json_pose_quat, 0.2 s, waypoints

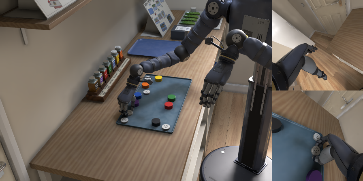R 557 -417 878, 0 0 -100, 99 15 0, 37, tips 15 22 124, 23 74 125, 6 74 125, -10 40 66, -22 39 59. L 565 85 1205, 0 0 -100, -100 0 0, 96, tips 15 12 123, 21 -106 124, 4 -106 125, -13 -107 122, -28 -104 102. Base. Camera 1422 618 1882, -56 -63 -54, -71 70 -7
{"right": {"position": [0.557, -0.417, 0.878], "rotation": [0.000, 0.654, 0.757, 0.002], "gripper": 0.037, "thumb": [0.015, 0.022, 0.124], "index": [0.023, 0.074, 0.125], "middle": [0.006, 0.074, 0.125], "ring": [-0.010, 0.040, 0.066], "little": [-0.022, 0.039, 0.059]}, "left": {"position": [0.565, 0.085, 1.205], "rotation": [0.000, 0.708, -0.707, 0.000], "gripper": 0.096, "thumb": [0.015, 0.012, 0.123], "index": [0.021, -0.106, 0.124], "middle": [0.004, -0.106, 0.125], "ring": [-0.013, -0.107, 0.122], "little": [-0.028, -0.104, 0.102]}, "base": [0.000, 0.000, 0.000]}

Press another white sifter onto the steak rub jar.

{"right": {"position": [0.558, -0.417, 0.877], "gripper": 0.031, "thumb": [0.016, 0.028, 0.122], "index": [0.024, 0.070, 0.125], "middle": [0.006, 0.065, 0.124], "little": [-0.021, 0.039, 0.060]}, "left": {"position": [0.565, 0.084, 1.205]}}
